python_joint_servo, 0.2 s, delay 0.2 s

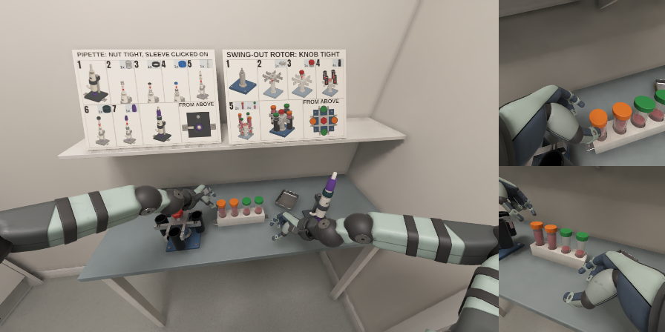R joints 125 70 40 132 21 22 -20, 461 -174 91, 11 64 -76, 98 -18 -1, 27, tips 12 12 105, 13 66 105, 5 36 62, -8 34 55. L joints 117 27 55 98 24 11 -1, 599 19 142, 6 -60 -80, -100 -8 -2, 30, tips 13 -10 104, 12 -68 105, 5 -36 62, -8 -33 55. Torso joints 642. Base. Head -12 35. Camera 140 -19 612, 80 -17 -58, -21 -98 0
right.servo_j([2.185, 1.230, 0.695, 2.311, 0.359, 0.382, -0.356])
right.gripper.move(0.027)
right.move_thumb(0.012, 0.012, 0.105)
right.move_index(0.013, 0.066, 0.105)
right.move_middle(0.005, 0.036, 0.062)
right.move_ring(-0.008, 0.034, 0.055)
left.servo_j([2.045, 0.474, 0.955, 1.714, 0.420, 0.198, -0.016])
left.gripper.move(0.030)
left.move_thumb(0.013, -0.010, 0.104)
left.move_index(0.012, -0.068, 0.105)
left.move_middle(0.005, -0.036, 0.062)
left.move_ring(-0.008, -0.033, 0.055)
torso.move(0.642)
base.move(0.000, 0.000, 0.000)
head.move(-0.209, 0.612)

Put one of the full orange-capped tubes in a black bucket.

right.servo_j([2.189, 1.232, 0.696, 2.313, 0.363, 0.381, -0.355])
right.move_thumb(0.012, 0.011, 0.105)
left.servo_j([1.978, 0.425, 0.965, 1.683, 0.403, 0.247, -0.020])
left.gripper.move(0.015)
left.move_thumb(0.013, -0.021, 0.104)
left.move_index(0.012, -0.059, 0.105)
left.move_ring(-0.008, -0.034, 0.055)
head.move(-0.211, 0.614)
